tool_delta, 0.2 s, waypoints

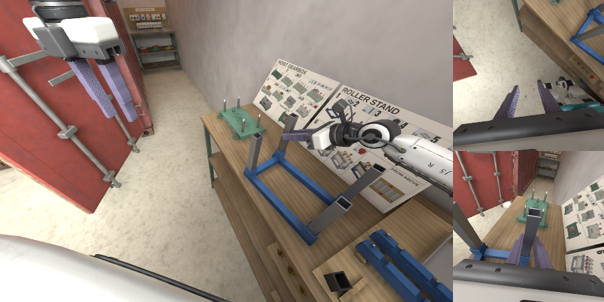R 239 372 454, -46 57 68, 83 0 56, 25. L -245 187 308, 0 100 0, 96 0 -27, 50. Base. Head 15 45. Camera 525, 0 71 70, 100 0 0

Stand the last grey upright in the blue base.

R488500507500500500475 L500500500500500500499 B500500500 E498500
